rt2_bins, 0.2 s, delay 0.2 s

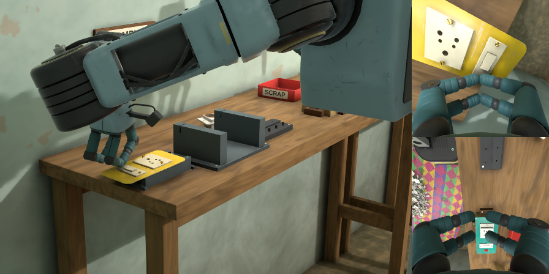R 394 -432 144, 0 0 -100, 100 0 0, 14, tips 19 -15 109, 19 15 109, -19 15 109, -19 -15 110. L 491 154 27, 11 -1 -99, -34 94 -4, 0, tips 19 5 109, 19 -7 109, -19 -6 109, -19 6 109. Base. Camera -313 898 434, 59 -75 -31, -79 -62 0

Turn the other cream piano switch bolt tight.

0 128 128 128 128 128 128 224 128 128 128 128 128 128 128 128 128 128 128 128 128 128 128 128 128 128 255 128 127 128 128 129 128 128 129 128 128 127 128 128 128 128
